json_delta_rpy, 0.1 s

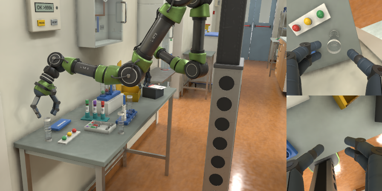R 396 -305 141, 3 -13 -99, -31 -94 11, 39, tips 0 -28 145, 12 27 146, -12 27 146. L 637 333 135, 0 0 -100, 47 88 0, 49, tips 0 34 146, 12 -32 146, -12 -32 146. Base. Camera -166 1354 593, 31 -91 -28, -94 -33 3

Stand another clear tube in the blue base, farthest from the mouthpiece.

{"left": {"position": {"x": 0.3, "y": 0.0, "z": -6.2}, "grip": 0.32}}
